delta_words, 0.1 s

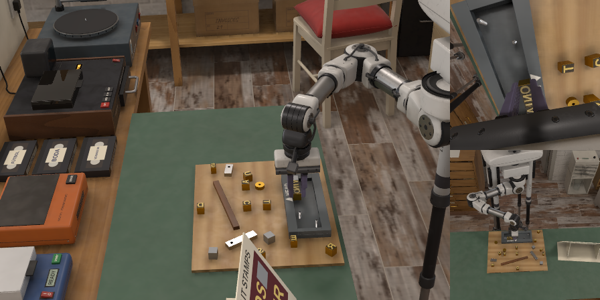R 128 1101 1468, 0 100 0, -100 0 -2, 20. Base. Camera 1150, -3 55 84, 100 5 0

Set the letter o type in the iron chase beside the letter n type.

R left 1 down 3 away 2 tipaway 0 close 20 B500500500
